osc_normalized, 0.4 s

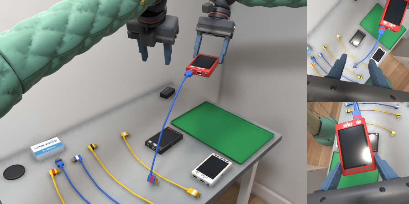R 766 -472 290, -17 47 -86, 94 35 1, 71. L 748 -222 369, 18 -32 -93, -88 -47 -1, 50. Camera 226 298 694, 61 -60 -53, -69 -72 1

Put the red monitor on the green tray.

[-0.172, -0.396, -0.380, -0.005, 0.005, -0.187, -0.12, -0.038, 0.074, 0.021, 0.000, 0.000, -0.001, 0.09]
